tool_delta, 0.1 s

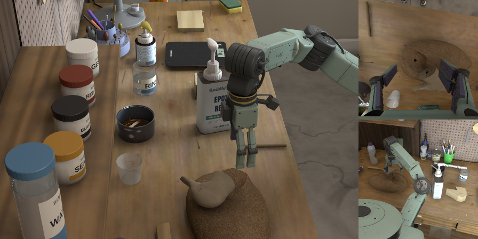R 142 906 1114, 1 100 0, 17 0 -99, 96. Base. Camera 1980, 0 59 81, 100 0 0

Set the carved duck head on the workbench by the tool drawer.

R461546498500499497512 B500500500
